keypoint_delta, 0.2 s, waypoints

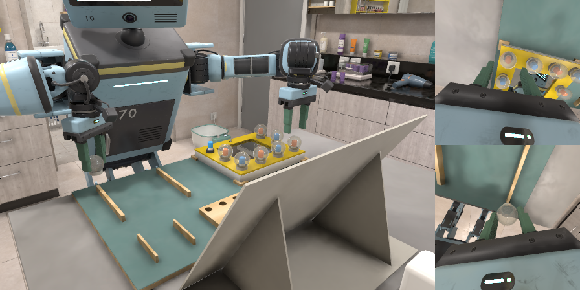R -300 327 717, 0 100 -1, -36 -1 -93, 42. L 232 303 918, 1 100 0, -80 1 -61, 57. Base. Camera 420, 0 37 93, 100 0 0

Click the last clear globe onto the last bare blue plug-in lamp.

R541477527496500490504500511 L500500500
